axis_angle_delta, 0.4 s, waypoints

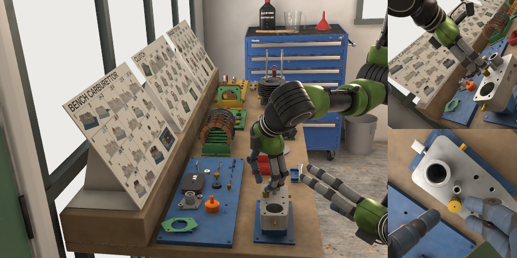R 470 -32 100, 3 -4 -100, -55 83 -5, 25, tips 0 -21 145, 12 21 147, -12 21 147. L 380 136 163, 56 -83 6, -51 -40 -76, 126, tips 0 75 145, 12 -74 147, -12 -74 147. Base. Camera 622 869 608, 1 -93 -37, -100 1 -6

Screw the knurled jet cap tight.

right position: 0.0 0.0 0.0; rotation: -0.14 -0.01 0.99 1.1; gripper: 2.9; thumb: 0.0 -0.5 0.3; index: 0.0 0.4 0.2; middle: 0.0 0.5 0.1
left position: 0.0 0.0 0.0
base: 0.0 0.0 0.0
